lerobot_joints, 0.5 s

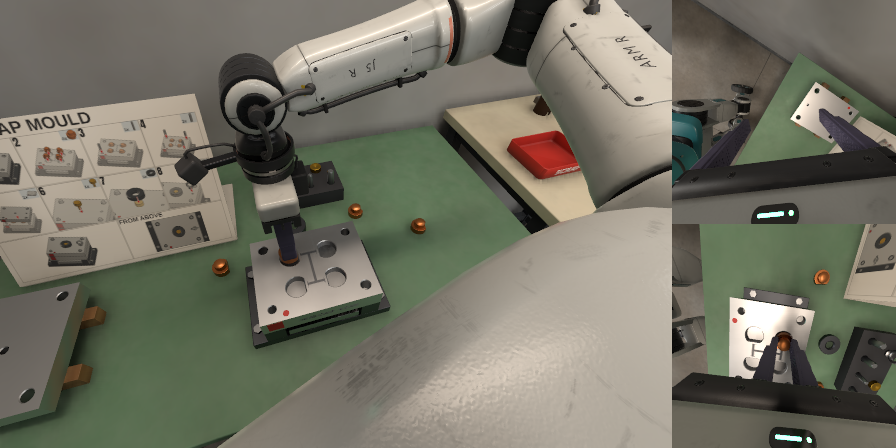R joints 103 36 -106 110 -82 79 0, 414 -135 126, 0 0 -100, 95 -30 0, 23. L joints 150 65 -133 115 115 -93 -27, 370 330 271, 0 0 -100, 93 36 0, 128. Torso joints 362. Base. Head -34 50. Camera 133 -43 526, 53 -36 -77, -56 -83 0
{"right_j1.pos": 103.3, "right_j2.pos": 36.1, "right_j3.pos": -106.2, "right_j4.pos": 110.5, "right_j5.pos": -82.5, "right_j6.pos": 78.9, "right_j7.pos": -0.3, "right_grip.pos": 18, "left_j1.pos": 149.7, "left_j2.pos": 65.2, "left_j3.pos": -132.5, "left_j4.pos": 115.2, "left_j5.pos": 115.3, "left_j6.pos": -93.2, "left_j7.pos": -26.9, "left_grip.pos": 100, "t1.pos": 361.8, "forward.pos": 0.0, "left.pos": 0.0, "turn_left.pos": 0.0, "pan.pos": -34.3, "tilt.pos": 50.4}

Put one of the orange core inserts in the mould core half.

{"right_j1.pos": 101.0, "right_j2.pos": 35.8, "right_j3.pos": -107.5, "right_j4.pos": 110.5, "right_j5.pos": -85.1, "right_j6.pos": 76.9, "right_j7.pos": 0.5, "right_grip.pos": 0, "left_j1.pos": 149.6, "left_j2.pos": 65.2, "left_j3.pos": -132.6, "left_j4.pos": 115.1, "left_j5.pos": 115.2, "left_j6.pos": -93.2, "left_j7.pos": -26.9, "left_grip.pos": 100, "t1.pos": 361.9, "forward.pos": 0.0, "left.pos": 0.0, "turn_left.pos": 0.0, "pan.pos": -34.2, "tilt.pos": 50.4}
